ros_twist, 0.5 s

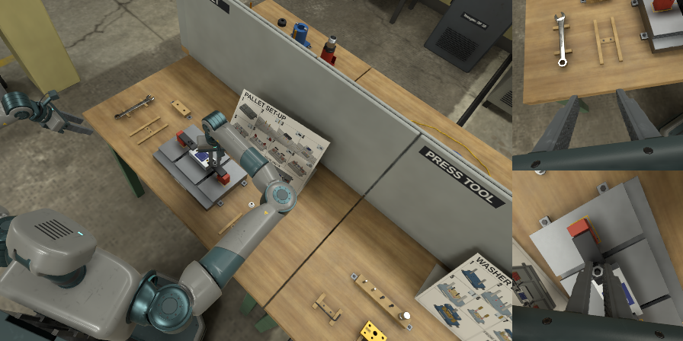R 643 -102 116, 0 1 -100, -50 87 0, 16. L 553 416 181, 48 -22 -85, -42 -91 0, 60. Base. Camera 25 -387 1239, 50 9 -86, 34 -93 10

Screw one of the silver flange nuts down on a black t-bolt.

right_twist: {linear: {x: -0.001, y: -0.001, z: 0.000}, angular: {x: 0.00, y: 0.00, z: -2.04}}
right_gripper: {position: 0.000}
left_twist: {linear: {x: 0.000, y: 0.000, z: 0.000}, angular: {x: 0.00, y: 0.00, z: 0.00}}
left_gripper: {position: 0.060}
cmd_vel: {linear: {x: 0.000, y: 0.000}, angular: {z: 0.000}}
